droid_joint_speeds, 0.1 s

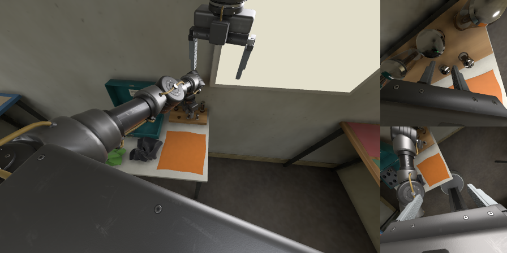R joints 152 -15 -130 85 -27 62 -154, 451 74 533, 0 0 -100, 0 -100 0, 110. L joints 74 -2 -131 16 -59 32 92, 662 227 52, -1 0 -100, -52 -85 1, 40. Torso joints 876. Base. Head 20 55. Camera 118 25 741, 54 20 -82, 34 -94 0

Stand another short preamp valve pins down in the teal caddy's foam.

[0.00, 0.00, 0.00, 0.00, 0.00, 0.00, 0.00, 0.00, 0.00, 0.00, -0.02, 0.00, 0.01, 0.02, 0.02, 0.64, 0.000, 0.000, 0.000, 0.00, 0.00, 0.00]
